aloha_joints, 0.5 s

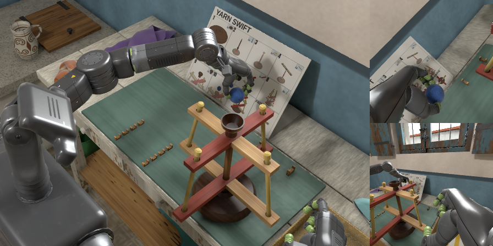R joints 65 108 -49 107 154 -51 -14, 385 -387 324, 13 70 -71, 94 14 31, 33, tips 15 13 110, 15 80 110, 7 43 74, -10 40 66, -21 39 60. L joints 99 12 -81 48 78 -64 18, 701 44 202, -2 -5 -100, -93 36 0, 40, tips 15 -18 124, 24 -73 125, 6 -73 125, -10 -43 56, -22 -42 51. Torso joints 238. Base. Camera -108 -576 1119, 48 50 -72, 73 -69 0
[1.736, 0.203, -1.405, 0.844, 1.367, -1.115, 0.313, 0.42, 0.015, -0.018, 0.124, 0.024, -0.073, 0.125, 0.006, -0.073, 0.125, -0.010, -0.043, 0.056, -0.022, -0.042, 0.051, 1.135, 1.890, -0.853, 1.859, 2.687, -0.890, -0.236, 0.35, 0.015, 0.013, 0.110, 0.015, 0.080, 0.110, 0.007, 0.043, 0.074, -0.010, 0.040, 0.066, -0.021, 0.039, 0.060, 0.238, 0.000, 0.000, 0.000]

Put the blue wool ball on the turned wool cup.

[1.908, 0.198, -1.369, 0.967, 1.413, -1.299, 0.412, 0.27, 0.016, -0.030, 0.122, 0.023, -0.067, 0.124, 0.006, -0.067, 0.123, -0.010, -0.043, 0.056, -0.022, -0.042, 0.051, 1.133, 1.888, -0.865, 1.861, 2.687, -0.882, -0.244, 0.35, 0.015, 0.013, 0.110, 0.016, 0.081, 0.111, 0.007, 0.044, 0.073, -0.010, 0.040, 0.066, -0.021, 0.039, 0.060, 0.242, 0.000, 0.000, 0.000]
